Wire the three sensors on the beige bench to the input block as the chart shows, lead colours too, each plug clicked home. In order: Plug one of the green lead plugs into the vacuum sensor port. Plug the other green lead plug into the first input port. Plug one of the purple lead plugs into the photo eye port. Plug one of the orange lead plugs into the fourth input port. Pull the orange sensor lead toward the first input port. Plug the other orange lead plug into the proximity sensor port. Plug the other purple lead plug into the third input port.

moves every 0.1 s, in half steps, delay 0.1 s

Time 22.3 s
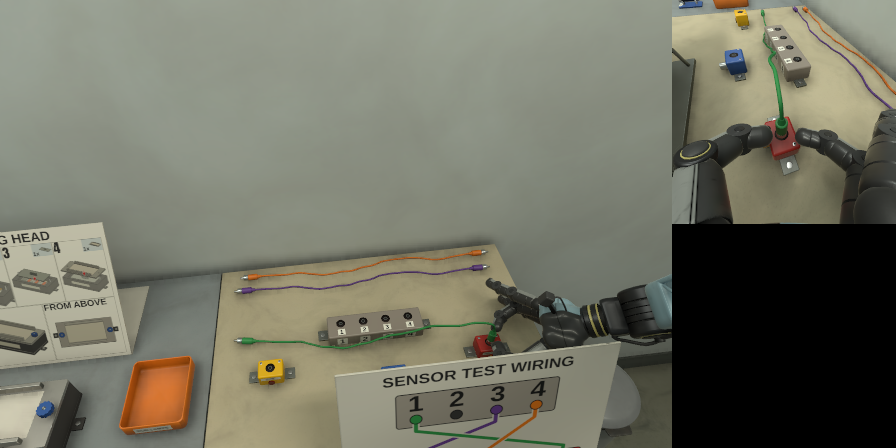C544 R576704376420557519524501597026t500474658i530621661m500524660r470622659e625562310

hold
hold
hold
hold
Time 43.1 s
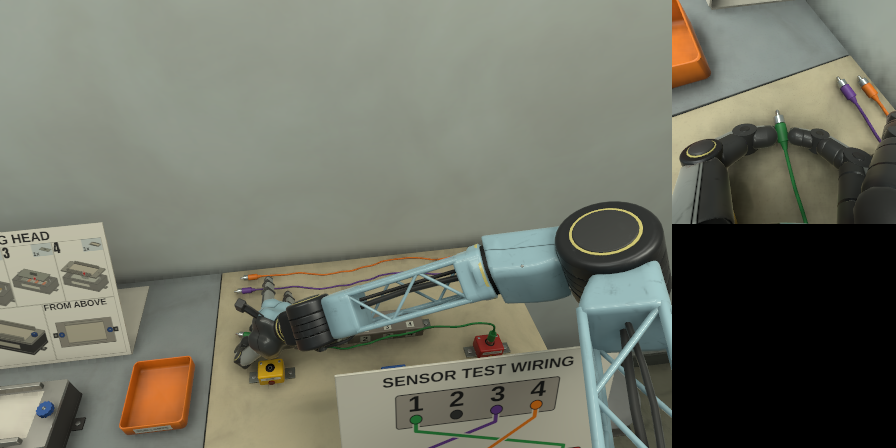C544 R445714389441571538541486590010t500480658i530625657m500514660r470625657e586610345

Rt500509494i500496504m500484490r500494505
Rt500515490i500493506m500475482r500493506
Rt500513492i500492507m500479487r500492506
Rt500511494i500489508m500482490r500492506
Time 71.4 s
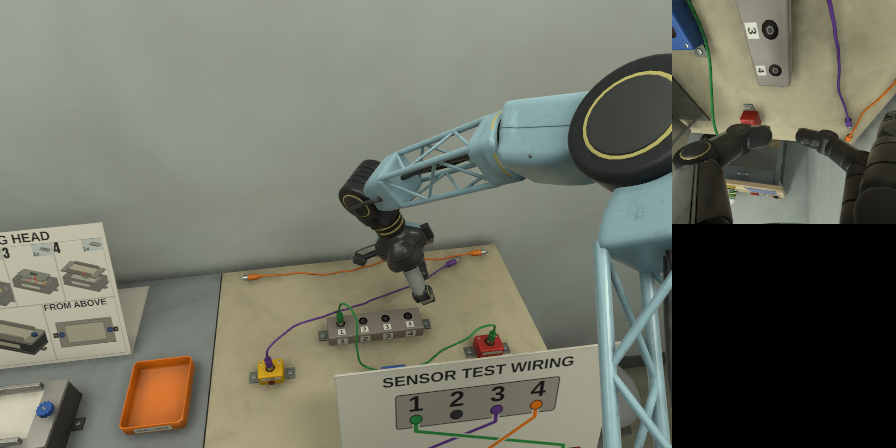C544 R546689401545589492500509600027t500474658i530623658m500524660r470622659e573558335

R603542543
R603546545502502502500
R601548545
R585546539500500502500
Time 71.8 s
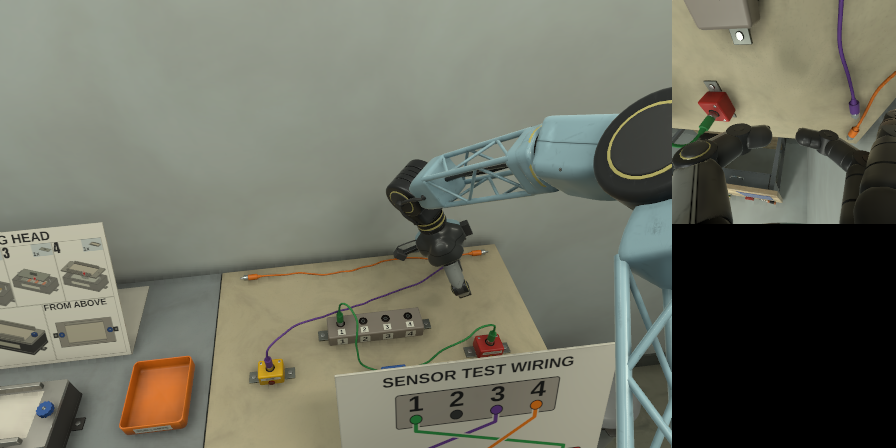C544 R568698411543590491501510599027t500474658i530623658m500524660r470622659e583567336

R565542528
R540534518
R523524509502500500500
R510514503
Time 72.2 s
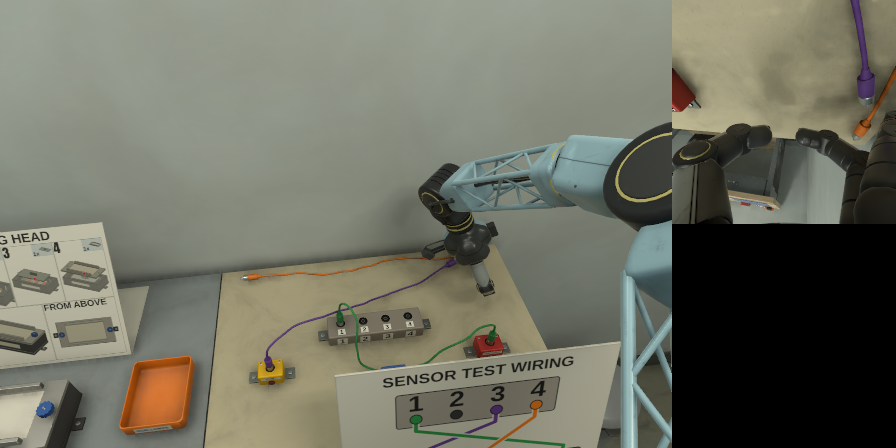C544 R581706417542590489501511599027t500474658i530623658m500524660r470622659e589577338

hold
R500500500
R500498500500500500500
hold
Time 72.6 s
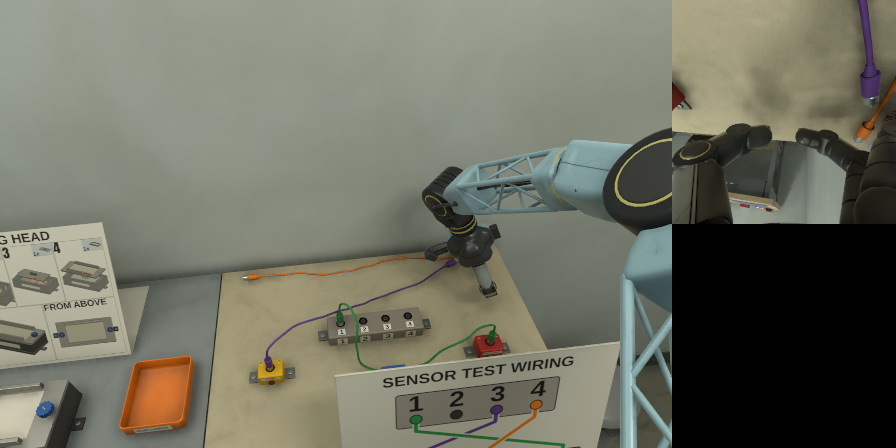C544 R583709418542590490501510599027t500474658i530623658m500524660r470622659e590578338

R498500498
R501502490
R505504479
R509504463
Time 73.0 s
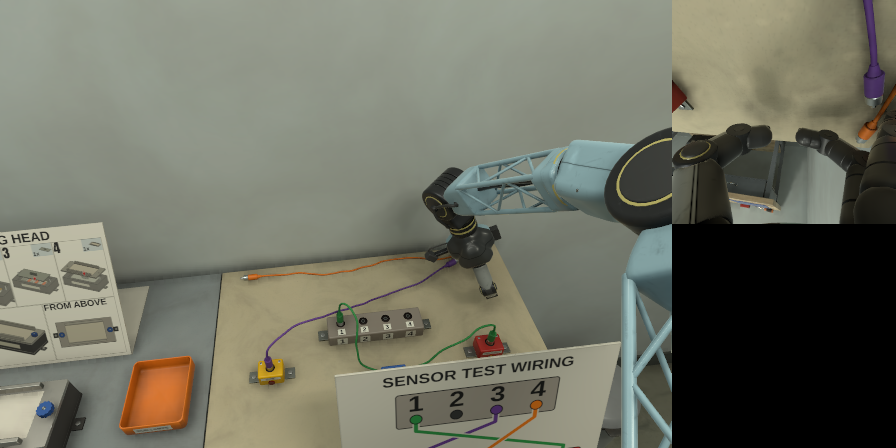C544 R583709417542590490501511599027t500474658i530623658m500524660r470622659e590578338

R511502453
R512500447i500499501
R514500447i500502498
R513498449i500499500
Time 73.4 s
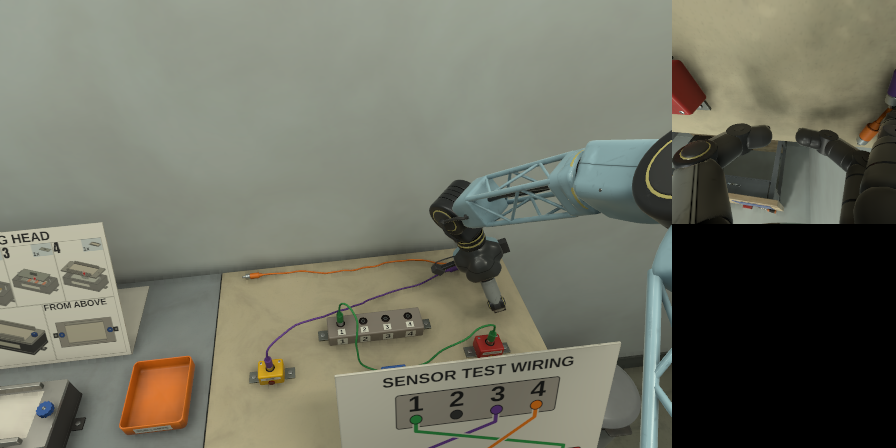C544 R586709407542590491501510600027t500474658i530624658m500524660r470622659e594572335

R511500453i500502498e512474484
R509500465i500503497e506478489
R505498477500502500500i500503497
R501490496504510501500i500504495
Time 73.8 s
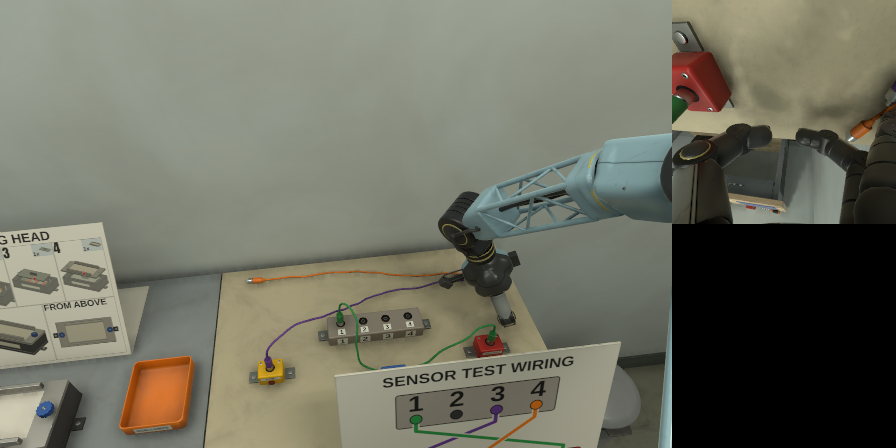C544 R588709398542590491501510600027t500474658i530623659m500524660r470622659e596566331

R500480514512520500500i500503497
R498478528520530499500i500503497
R499482532526536500500
R499486534531544498500i500503497
